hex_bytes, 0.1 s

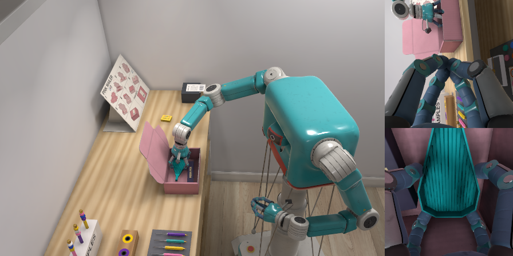R -130 1319 1317, -12 99 7, -61 -13 78, 73, tips 0 -44 123, 44 0 123, 0 42 123, -42 0 123. L 194 1233 982, -65 19 74, 65 64 41, 0, tips 0 5 123, 9 0 124, 0 -6 123, -9 0 123. Base. Camera 2196, -3 64 77, 100 5 0

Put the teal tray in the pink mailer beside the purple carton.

7FF7FD81D8008008008A7800800800800800800800800800800800800800800800800800800FFF800800800800800800800800800800800800800800800
